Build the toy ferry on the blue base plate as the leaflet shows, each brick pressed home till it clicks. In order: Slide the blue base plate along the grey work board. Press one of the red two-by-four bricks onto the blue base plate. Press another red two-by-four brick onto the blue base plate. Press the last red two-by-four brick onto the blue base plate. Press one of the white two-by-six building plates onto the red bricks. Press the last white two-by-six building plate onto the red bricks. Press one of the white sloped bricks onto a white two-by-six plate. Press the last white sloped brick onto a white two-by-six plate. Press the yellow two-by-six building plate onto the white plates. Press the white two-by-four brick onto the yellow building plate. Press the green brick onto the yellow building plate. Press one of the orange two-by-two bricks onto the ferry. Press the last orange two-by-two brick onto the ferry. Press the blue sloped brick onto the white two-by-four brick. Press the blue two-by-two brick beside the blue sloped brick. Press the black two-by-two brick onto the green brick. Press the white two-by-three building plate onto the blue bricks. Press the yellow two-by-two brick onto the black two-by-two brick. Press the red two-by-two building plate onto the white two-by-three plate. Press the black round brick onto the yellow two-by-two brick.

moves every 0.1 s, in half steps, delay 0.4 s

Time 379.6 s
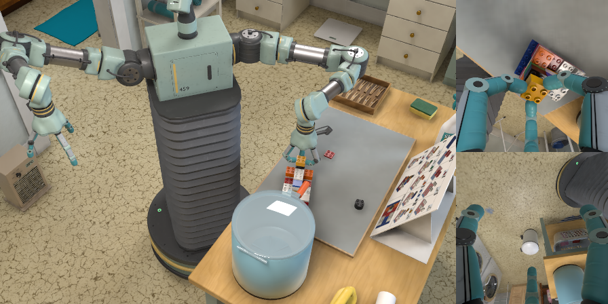C547 R374767515500600500596500527142t500418647i571541647m429541647e338719575 L565823549500600498573499432028t500526632i514492631m479486632e610758605

L503504507489498502500
L503508507i496502498m508509494
L501510506
L501512503
L500512500
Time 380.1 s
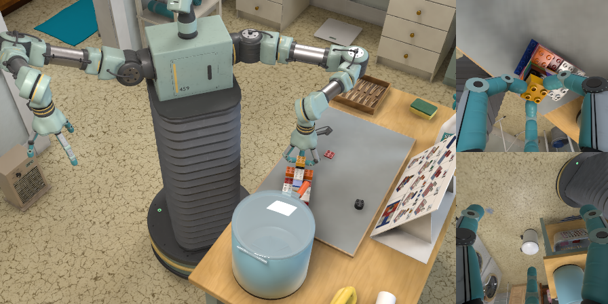C547 R373767515500600500596500527142t500418647i571541647m429541647e338719575 L565823549499600497573499432028t500526632i514492631m479486632e610759605

L501510498
L499506497
L498502499
L497500501
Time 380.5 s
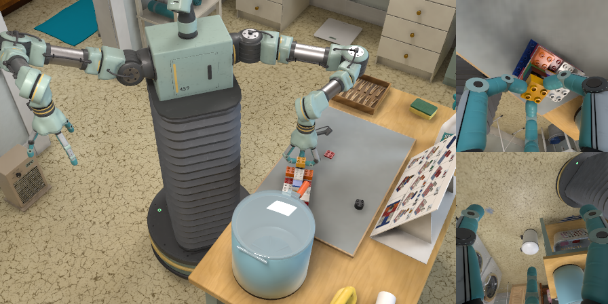C547 R374767515500600500596500527142t500418647i571541647m429541647e338719575 L565825550499600493574496432029t500526632i514492631m479487632e611760608

hold
L500498500t500492496i497501499m508510494
L503498499
L503498502
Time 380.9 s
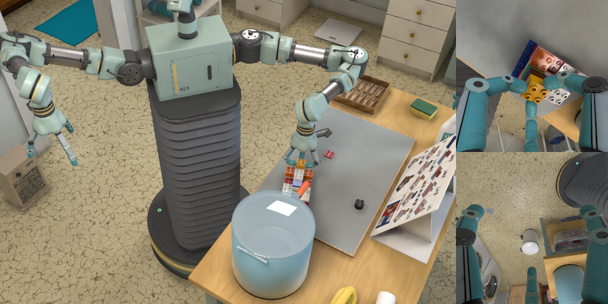C547 R374767515500600500596500527142t500418647i571541647m429541647e338719575 L565826549499600493574496433029t500526632i514492631m479487632e611761607

hold
L501500506
L499500504
L501502503t500494496i500500501m505508496
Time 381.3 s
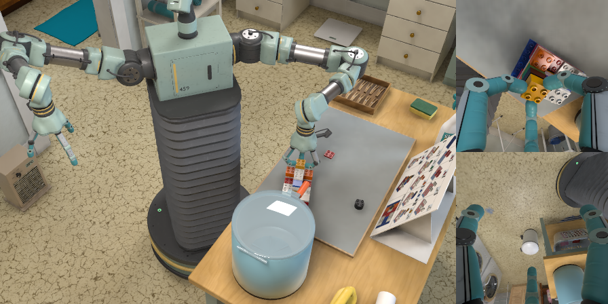C547 R374767515500600500596500527142t500418647i571541647m429541647e338719575 L565826549499600493574496432028t500526632i514492631m479487632e611761607

L499504502i499500500m506509495
L499508502t500492496i498500500
Lt500492496i497501499m508510494
L501506503m507510495
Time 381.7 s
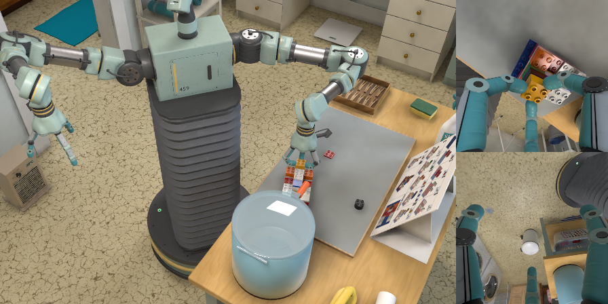C547 R373767515500600500596500527142t500418647i571541647m429541647e338719575 L565827549499600493574496432029t500526633i514492631m479487632e611761607

L501506503
hold
hold
L501508503t500488493i492505495m512514490
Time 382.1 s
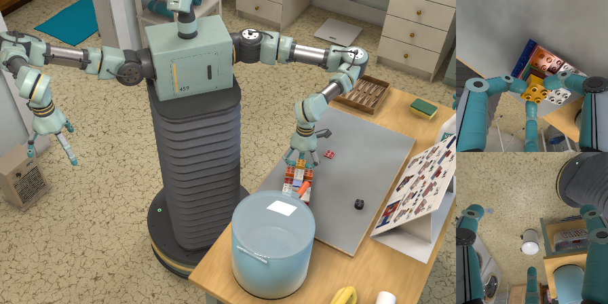C547 R373767515500600500596500527142t500418647i571541647m429541647e338719575 L565827549499600493574496433029t500526632i514491632m479487632e611761607

L501512503t500483490i486508490m518517485
L501516503
L501520503m519517484
L502518501i487507492
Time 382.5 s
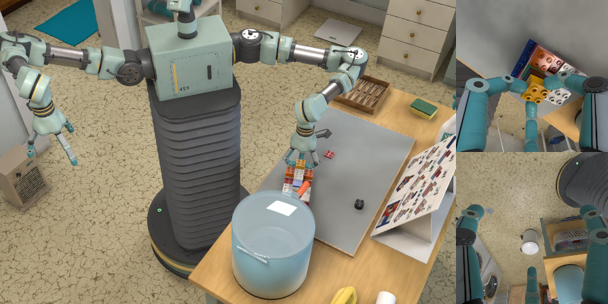C547 R373767515500600500596500527142t500418647i571541647m429541647e338719575 L565827549499600493574496433029t500526632i514492631m479487632e611761607

Lt500484491i485509487m521513486
hold
hold
Lt500484492i487509490m518515486
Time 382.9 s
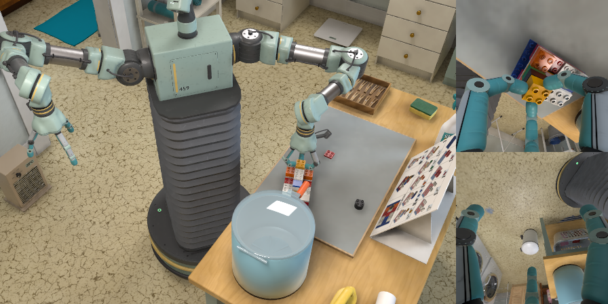C547 R373767515500600500596500527142t500418647i571541647m429541647e338719575 L565828549499600492574496433028t500526632i513492630m479487632e611762607

hold
L498504499t500492496i493505496m509509494
L498498499t500500499i499500500m501500500
L498476499t500502500i501499500m499499500
